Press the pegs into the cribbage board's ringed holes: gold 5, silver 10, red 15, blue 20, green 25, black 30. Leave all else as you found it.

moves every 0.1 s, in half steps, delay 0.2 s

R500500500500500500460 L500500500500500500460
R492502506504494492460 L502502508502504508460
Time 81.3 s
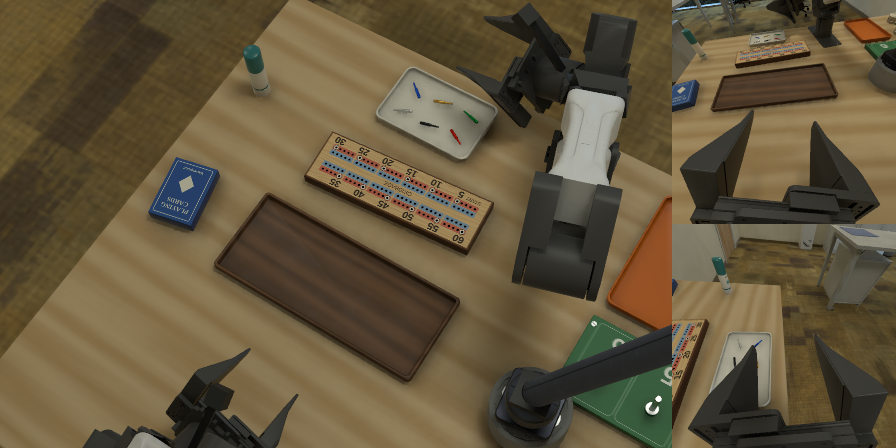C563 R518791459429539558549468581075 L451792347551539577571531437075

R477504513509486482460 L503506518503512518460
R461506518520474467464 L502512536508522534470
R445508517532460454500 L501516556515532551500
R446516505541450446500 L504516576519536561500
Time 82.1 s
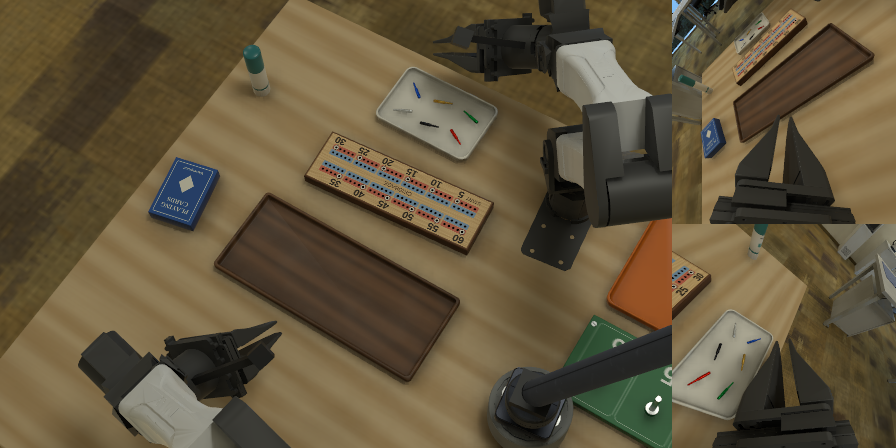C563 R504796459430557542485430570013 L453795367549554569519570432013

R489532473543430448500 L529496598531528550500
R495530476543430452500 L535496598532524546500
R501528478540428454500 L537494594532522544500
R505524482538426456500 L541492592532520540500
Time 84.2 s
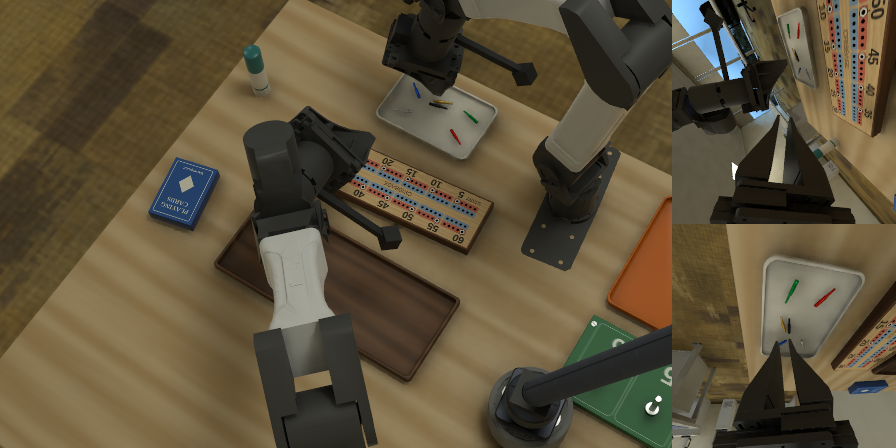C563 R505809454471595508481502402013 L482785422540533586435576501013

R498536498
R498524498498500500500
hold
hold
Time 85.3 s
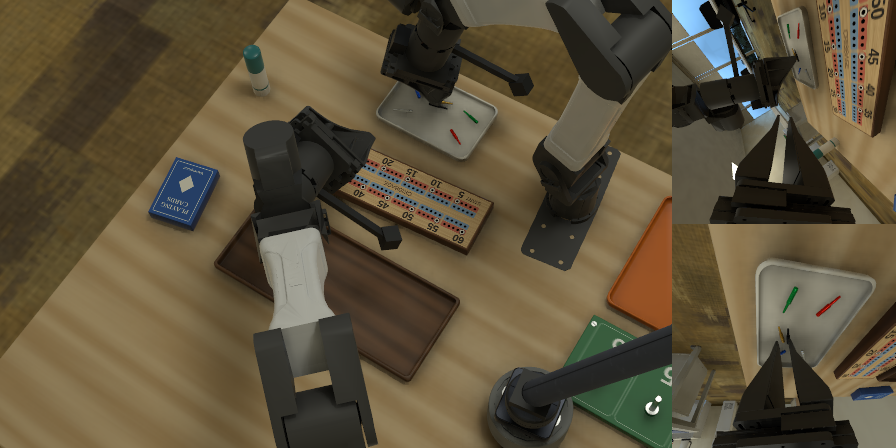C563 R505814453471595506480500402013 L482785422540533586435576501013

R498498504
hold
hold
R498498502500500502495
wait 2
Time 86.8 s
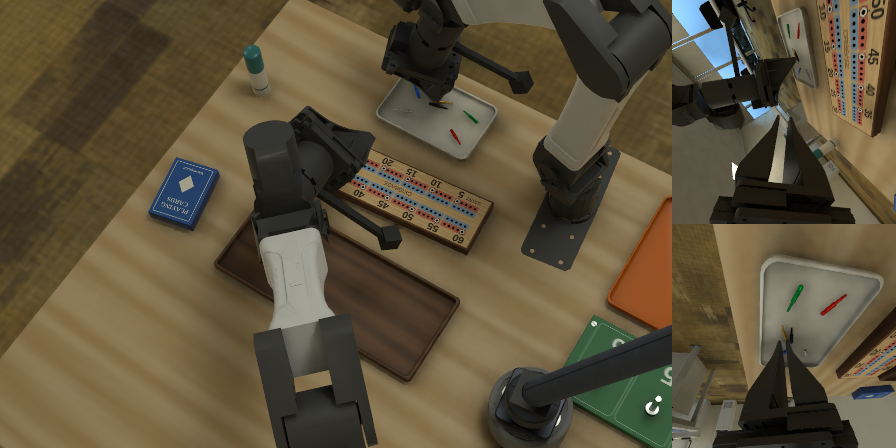C563 R505815454470595507480501402007 L482785422540533586435576501013

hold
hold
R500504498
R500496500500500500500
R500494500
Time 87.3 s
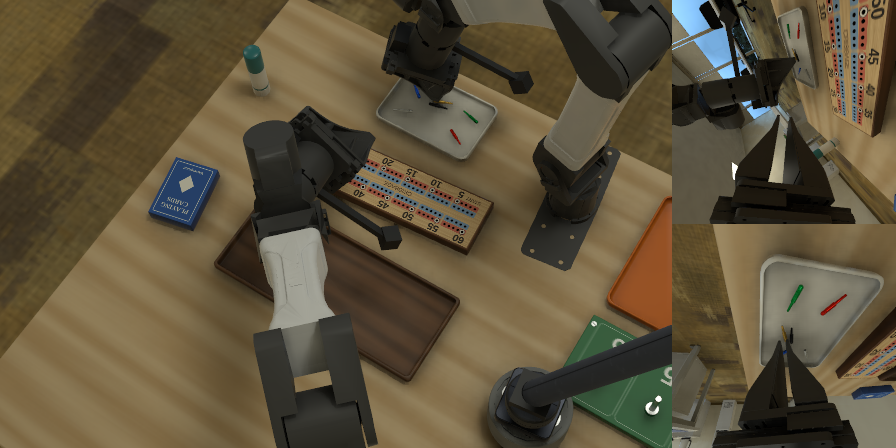C563 R504815454470595507480501402007 L482785422540533586435576501013

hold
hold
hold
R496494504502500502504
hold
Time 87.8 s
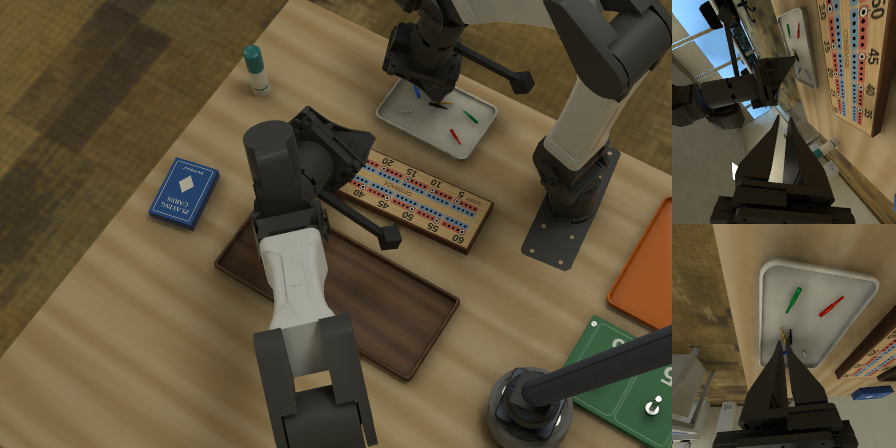C563 R505815454470595506480500402007 L482785422540533586435576501013

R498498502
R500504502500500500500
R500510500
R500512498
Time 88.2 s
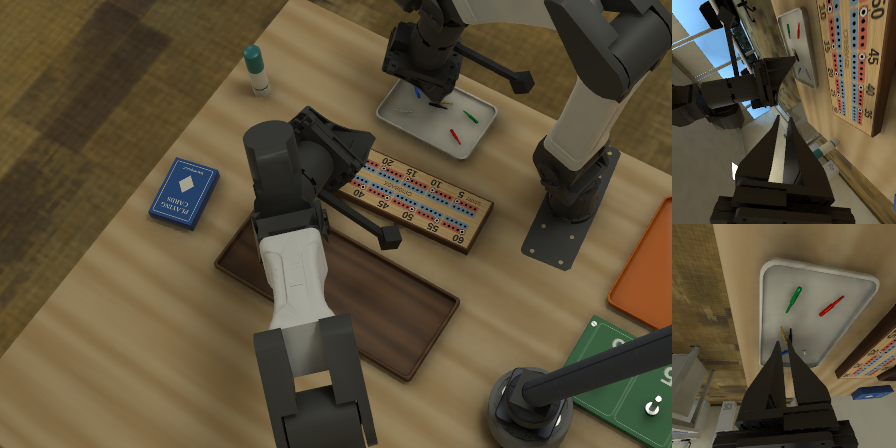C563 R505815454470595506480500402011 L482785422540533586435576501013

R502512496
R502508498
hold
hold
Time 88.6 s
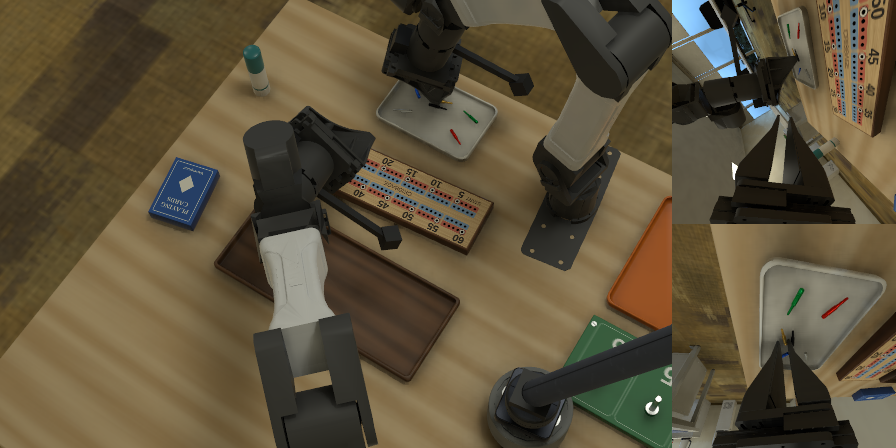C563 R505816454470595507480501402011 L482785422540533586435576501013

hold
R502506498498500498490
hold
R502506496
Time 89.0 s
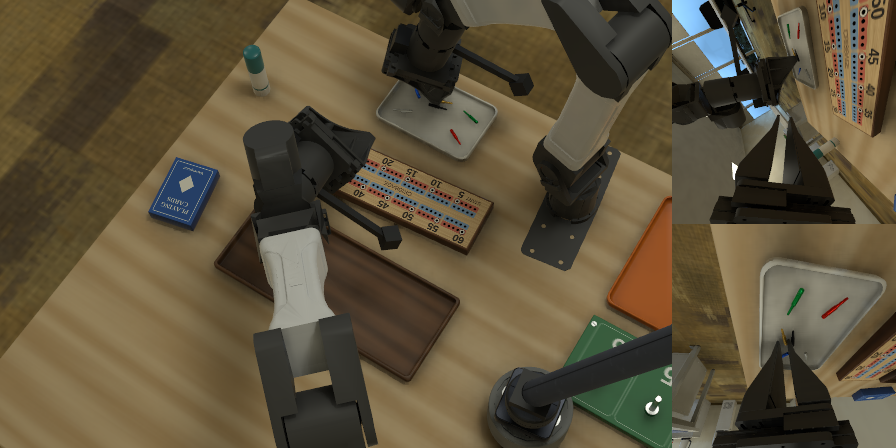C563 R505816454470595507480501402004 L482785422540533586435576501013

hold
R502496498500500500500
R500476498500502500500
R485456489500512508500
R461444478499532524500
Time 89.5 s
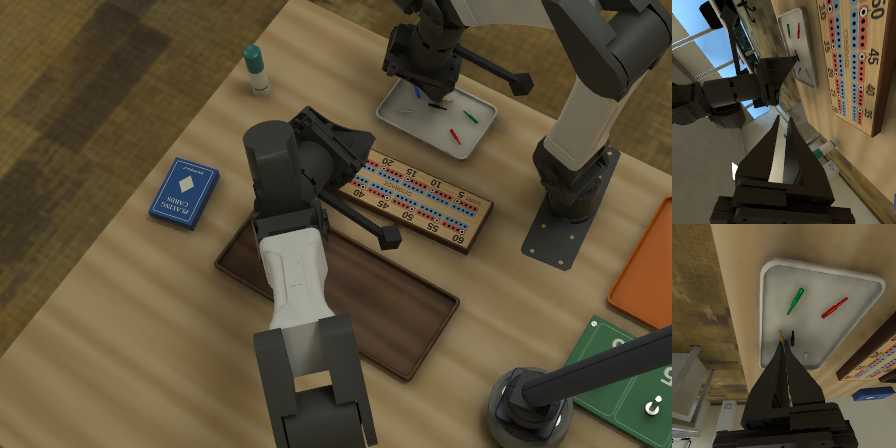C563 R505815454470595506480500402003 L482785422540533586435576501013

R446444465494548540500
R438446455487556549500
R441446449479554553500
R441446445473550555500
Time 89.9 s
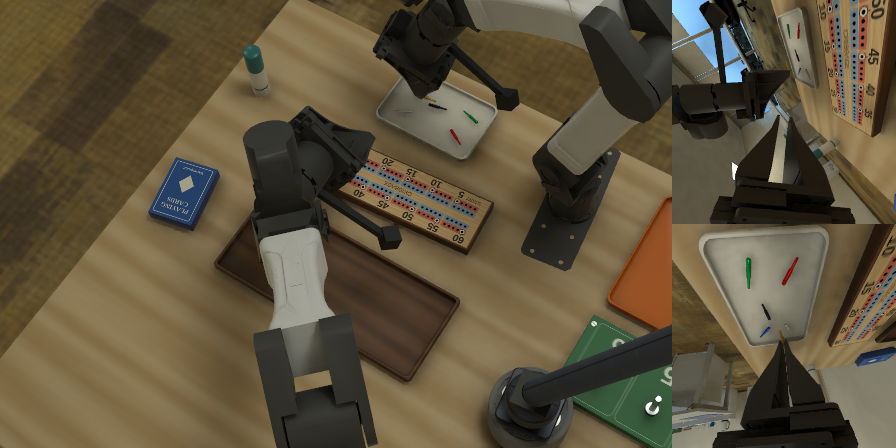C563 R495804448451586514454488412003 L482785422540533586435576501013

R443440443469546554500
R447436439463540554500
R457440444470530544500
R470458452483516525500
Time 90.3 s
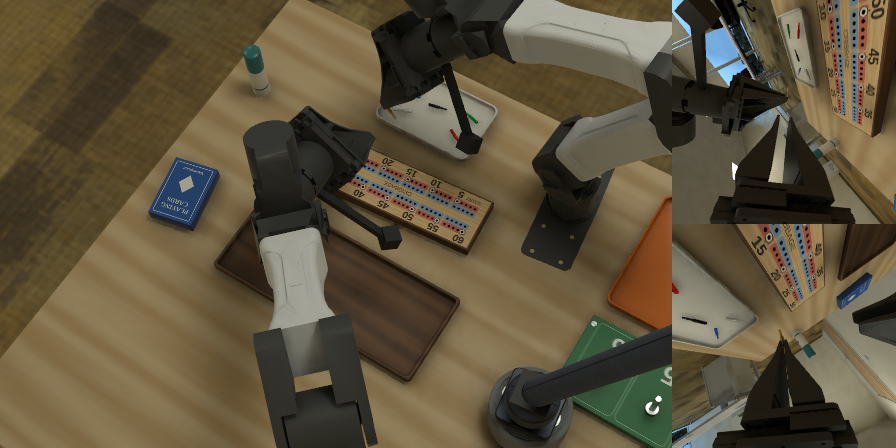C563 R484792437428567518440452436003 L482785422540533586435576501013

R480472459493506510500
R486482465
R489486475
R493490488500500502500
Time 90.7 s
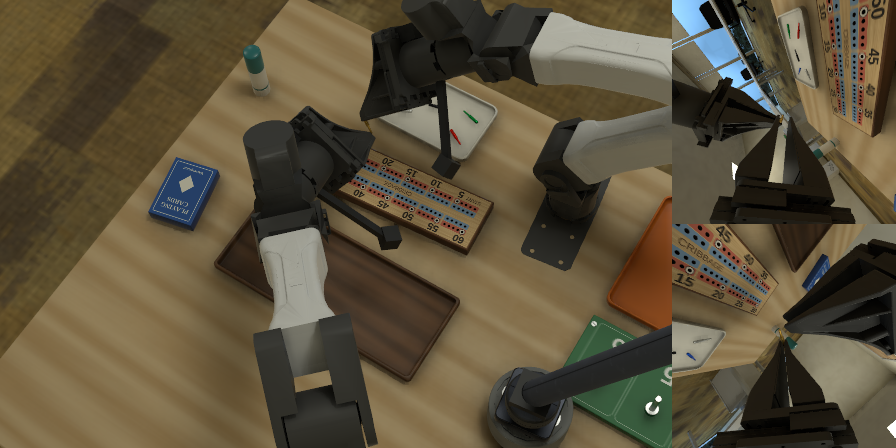C563 R479786428422560518441441445003 L482785422540533586435576501013

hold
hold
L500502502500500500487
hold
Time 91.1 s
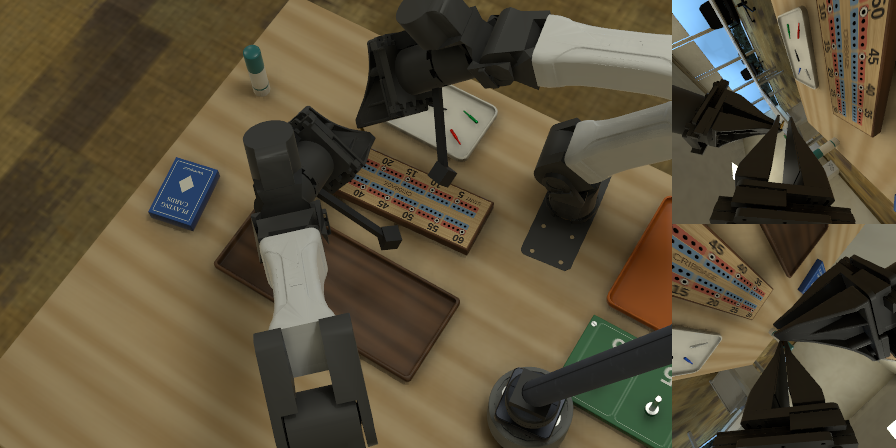C563 R479785426422560518441440445003 L482785422540533586435576501013

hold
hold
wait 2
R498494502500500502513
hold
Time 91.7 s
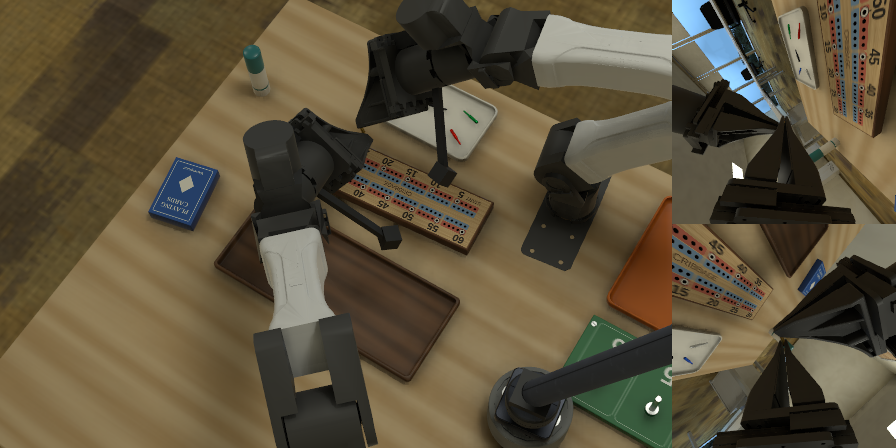C563 R479785426422560518441440445003 L483785422540533586435576501001

hold
hold
R498496500496496498500 L498506502504504504500
R498500502491488489500 L494508500511512511500
R498502502481480483500 L494510498521520517500
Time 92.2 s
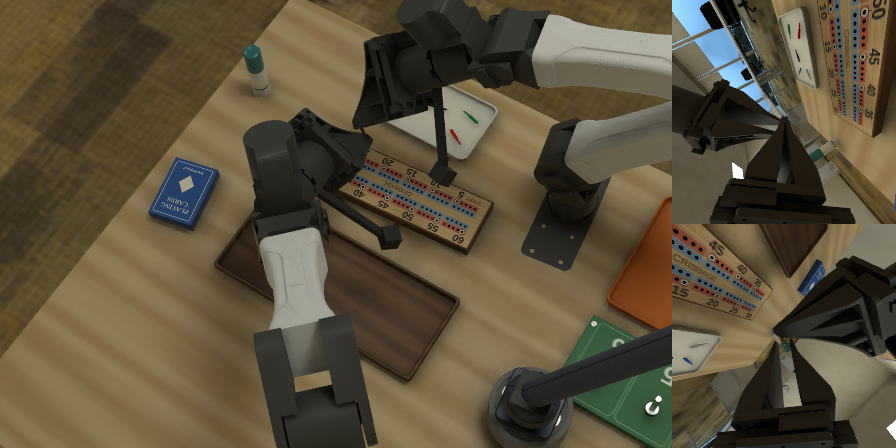C563 R479785426422560518441440445016 L482785422540533586435576501001

R500502500473474479500 L492510496527526523500
R502502498469468474500 L492510498531530528500
R502504498467466472500 L492508500535532528500
R500504498467466472500 L492506504537534528500
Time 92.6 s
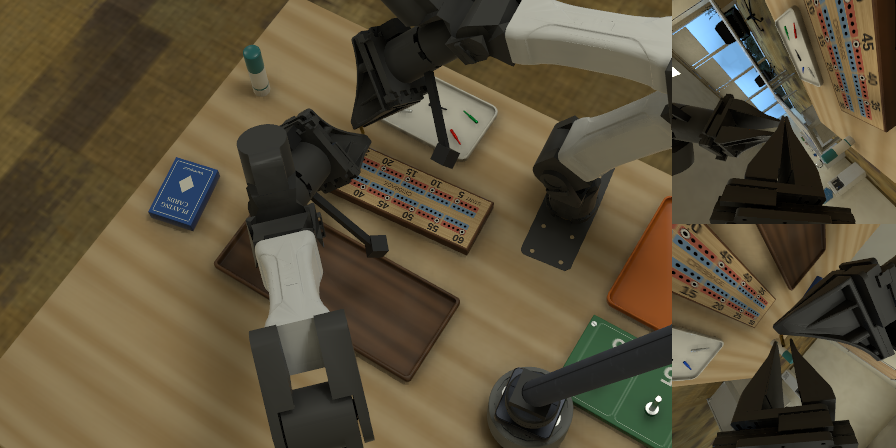C563 R479786427429570497442439446016 L481786421549526584428565522001

R502504498467468474500 L492506504535532528500
R502502498469470474500 L492504504531530526500
R500502500475476479500 L492502502527524521500
R500500500481482485500 L494502504519518515500
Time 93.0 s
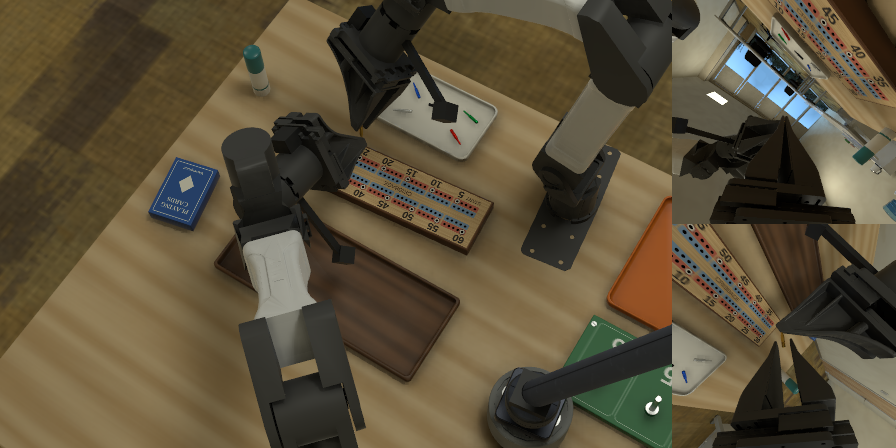C563 R479786426445578469443438446016 L480787422561518577425545549001

hold
hold
L498504500
hold
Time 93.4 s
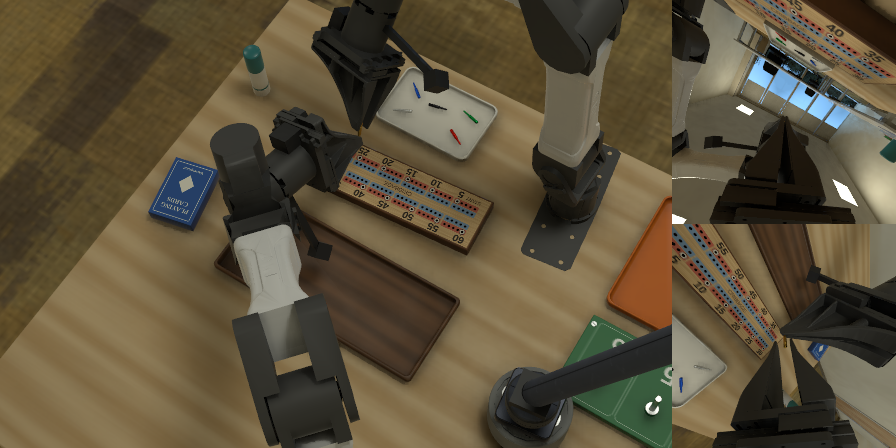C563 R479787426459578453443437447016 L479787422569515571428530563001

R498500502500500500484
hold
hold
hold
hold
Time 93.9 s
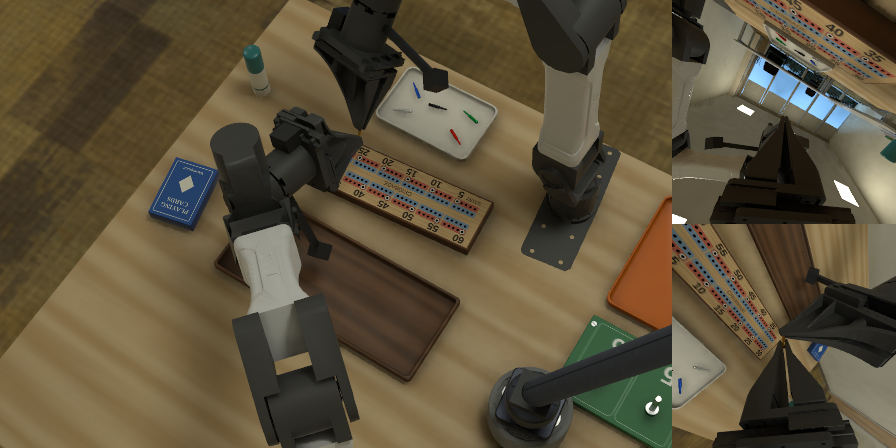C563 R479786426458578452443437447003 L479787422569515571428530563001

hold
L498504500500500500512
hold
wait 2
R507502510
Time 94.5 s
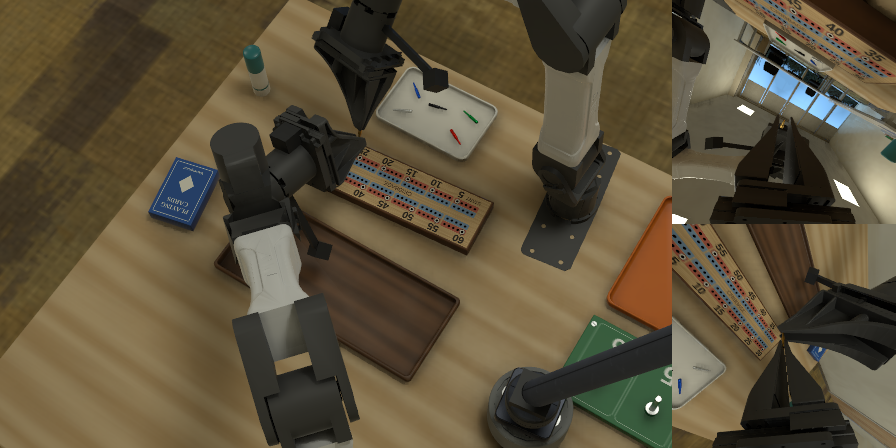C563 R479786426458577452443437447003 L479787422568515571428529563013

R521500523504498496500
R540506510515494491500
R556516467529484484500
R571530440545478478500
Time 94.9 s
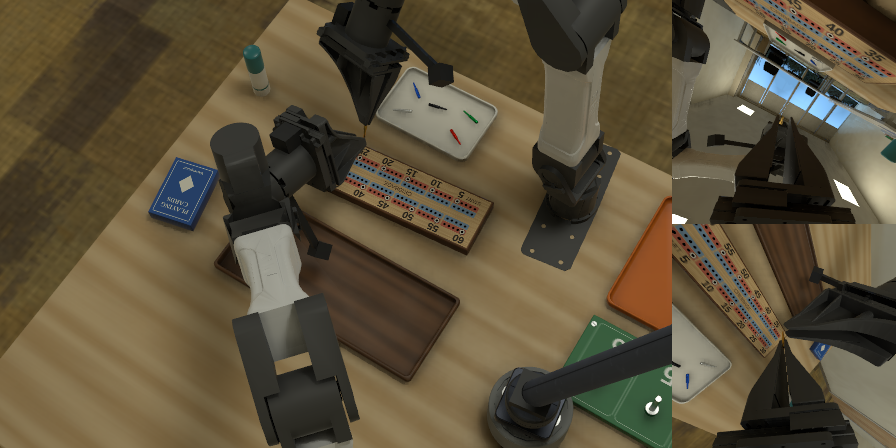C563 R483787428462580454443441444003 L479787422568515571428529563013

R580538432555476479500
R587544449561478487500
R588546469564480495500
R575548484560484503500
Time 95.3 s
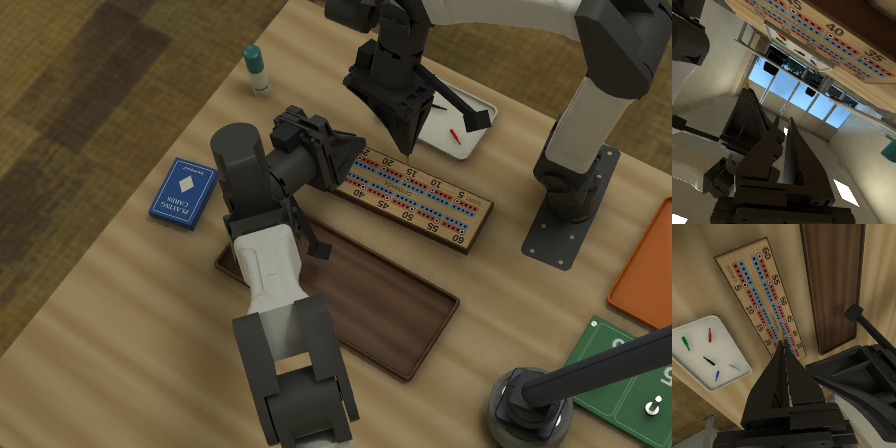C563 R498793415478596481448472419003 L479787422569515571428529563013

R552548495548490507500
R530548496530494508500
R513546491514496503500
R505534490
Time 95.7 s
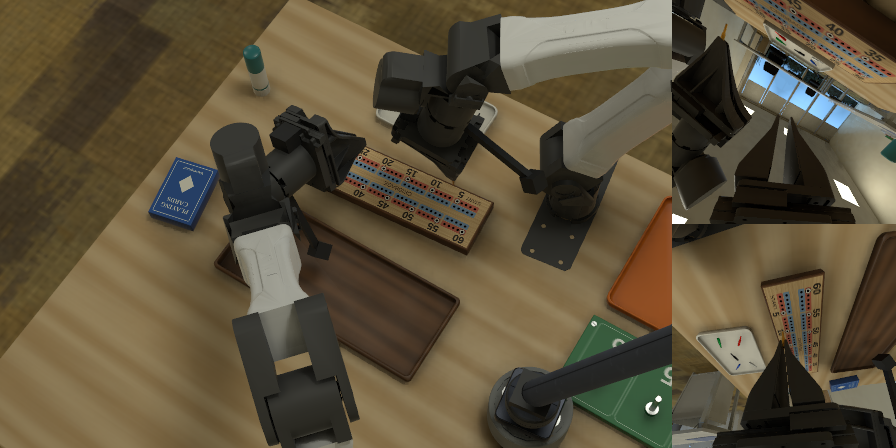C563 R509803413476596511456499410003 L479787422569515571428529563013

R500516494
hold
R500502500
hold
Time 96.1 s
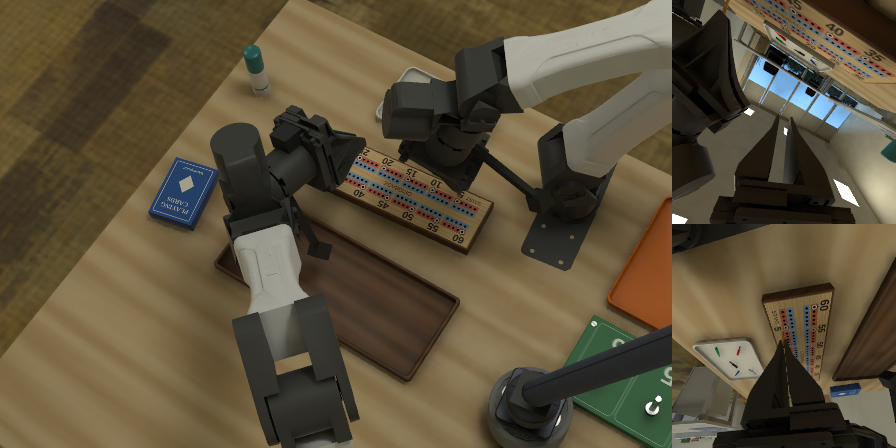C563 R509807412475596512456500410003 L479787422568515571428529563013

R500504498
R498504496
R498508496
R498512496
R500514498
hold
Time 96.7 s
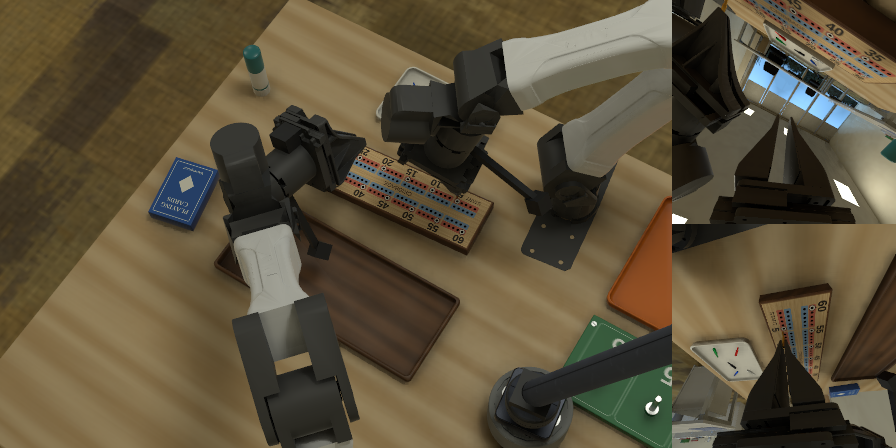C563 R509808411475596512456500410003 L479787422569515571428529563013

hold
R500494504
R500482508500500502500
R498478508
hold
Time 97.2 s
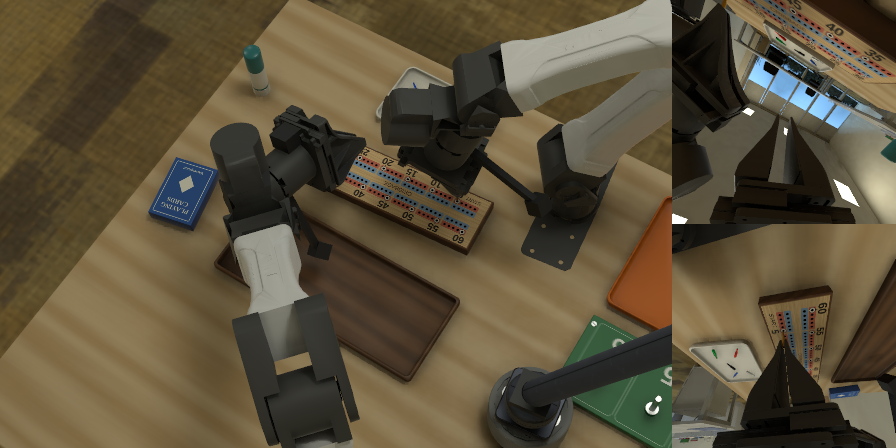C563 R510807411476596512457501410003 L479787422569515571428529563013

R496500500
R498510494500500500500
R500510494
hold
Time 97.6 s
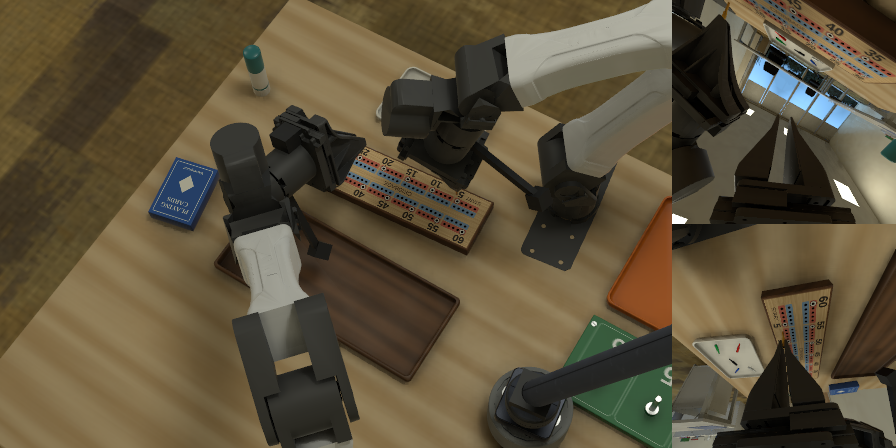C563 R509806411475596512456500410003 L479787422569515571428529563013

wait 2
R502504498
R502506496
R502510498
R500512500
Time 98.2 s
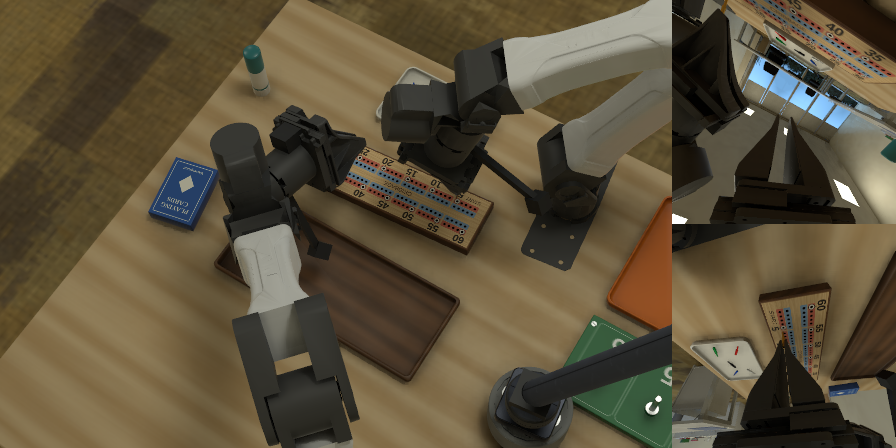C563 R509807411475596512457500410003 L479787422569515571428529563013

R500510500
hold
hold
R500510500
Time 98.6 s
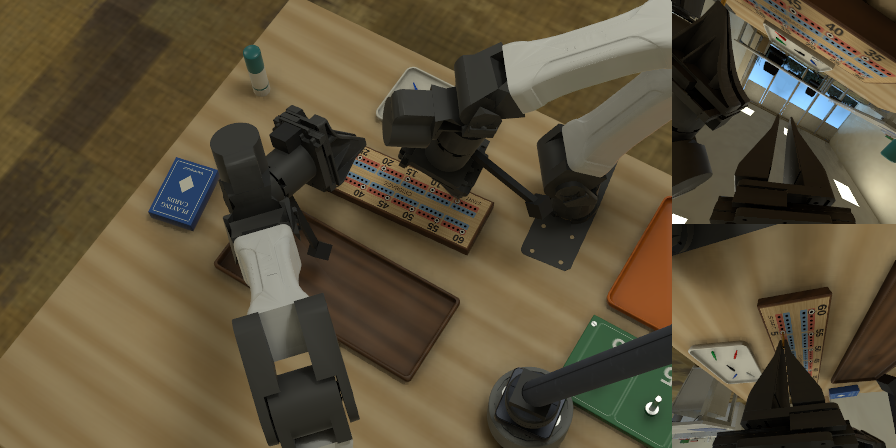C563 R509809410475596512457500410003 L479787422568515571428529563013

R500518500
R500520500
R500520502
hold
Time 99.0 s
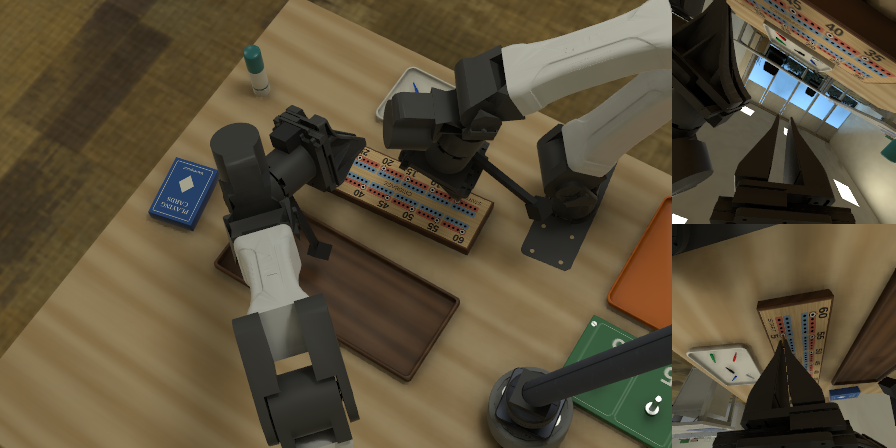C563 R509810410475596512457500410003 L479787422569515571428529563013

R500512500
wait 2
R500512500502502498510
hold
R500510500500500500500
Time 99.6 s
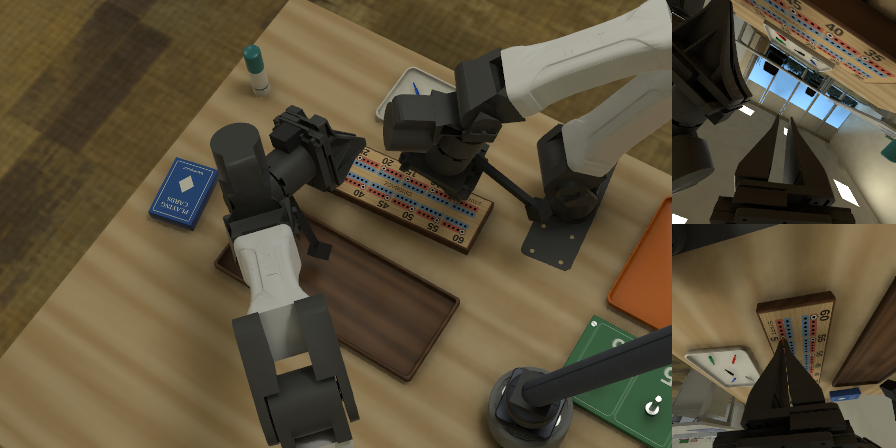C563 R509811410475596512457500410003 L479787422568515571428529563013

hold
R496494500 L494502500506502506500
R494474500500500504500 L490498499519502515500
R485460509500496502500 L486490499539504528500
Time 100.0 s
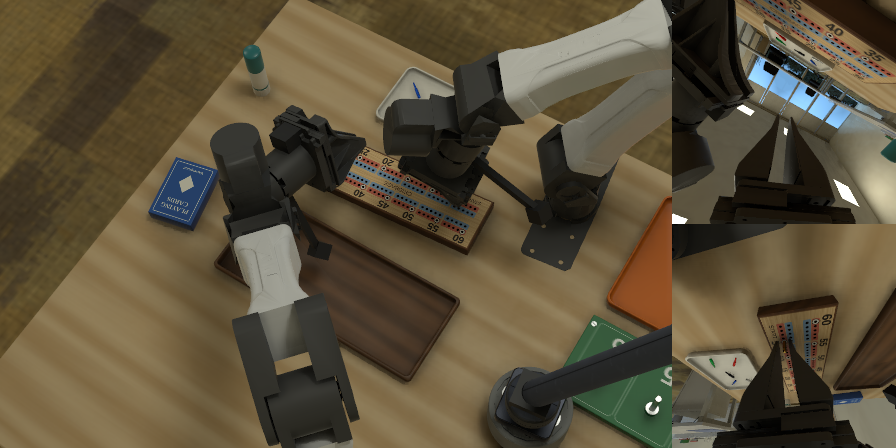C563 R510812410476596513456501410013 L479787422569515571428529563013

R470458528498490500500 L480476501558504541500
R457472554496482500500 L474466501571504552500
R452490574496476500500 L474460499577504558500
R455504588498476502500 L478466493579502560500
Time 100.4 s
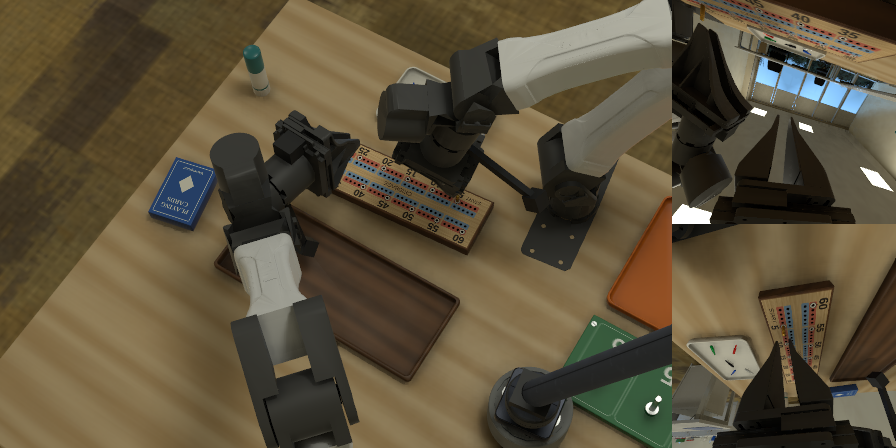C563 R506806414475596511461500408013 L476785422568508573427493568013

R459512598500476506500 L483476485579502560500
R467514598502478508500 L485486475575500560500
R473516601504480508500 L488484467575498560500
R481516589504484506500 L494484466567496552500
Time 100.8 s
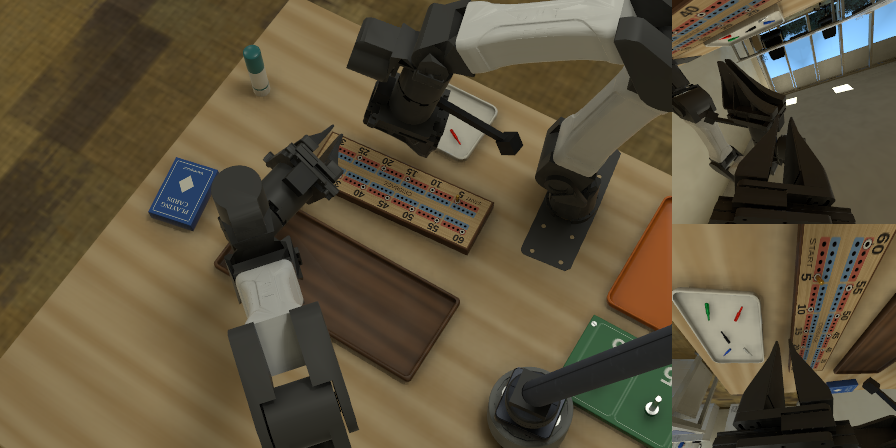C563 R498807432472596505476499403013 L472780421567497574443434549013

R490514572504488506500 L498488470552496539500
R495508550502492504500 L499496478533498526500
L501502486
R498500508
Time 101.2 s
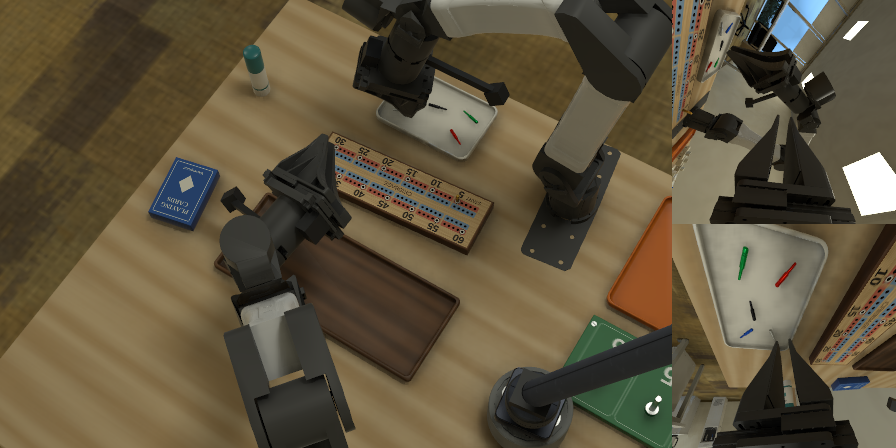C563 R495810448467594505487500401013 L470777415568488573469406513013

R498500502
L500504498500500500500
L500504498
hold
R498506502
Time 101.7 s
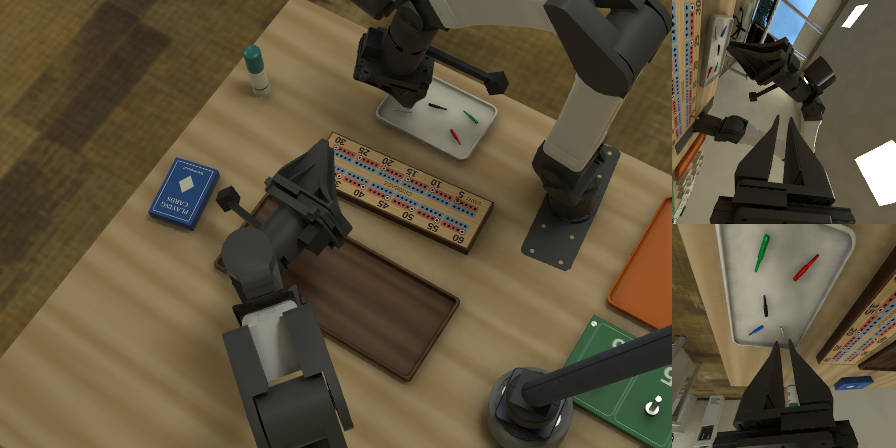C563 R495810450467594505487500401013 L470777414568487572472405510013

R498520502500498500500
R500532500
R502536498498498500500
R502528498
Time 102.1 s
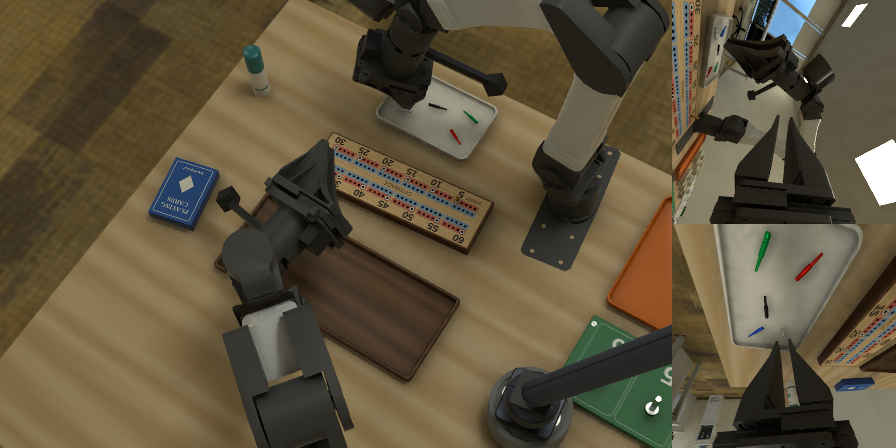C563 R494813450467594505488501401013 L470777414568487572472404510013

hold
hold
R500504500500500500487
hold
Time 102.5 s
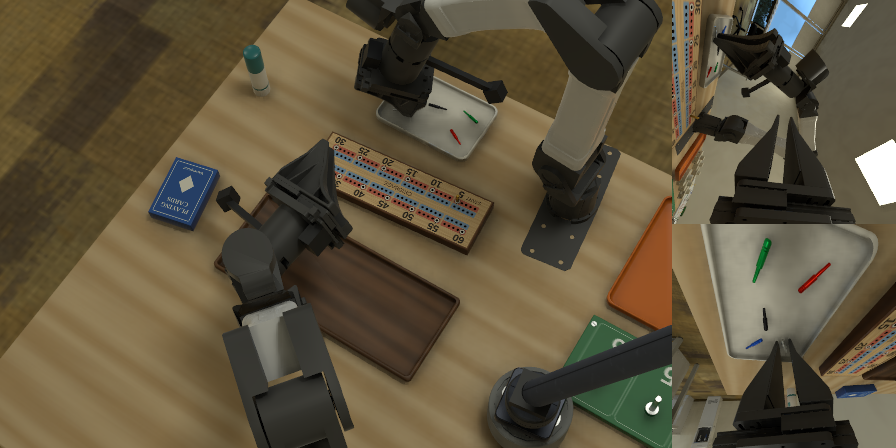C563 R494816450467594504489500401013 L470777414568487572472404510013

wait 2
R502502498
R500484500
R496464496496502500500
R480444471478506501500
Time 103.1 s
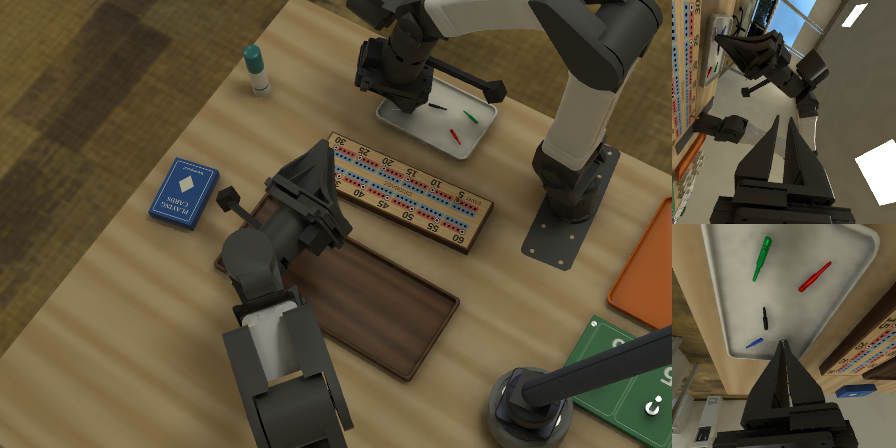C563 R494816450466594504489500401004 L470777414568487572472404510013

R467432442456512502500
R458426422442516499500
R460426418438518495500
R462418418436520491500
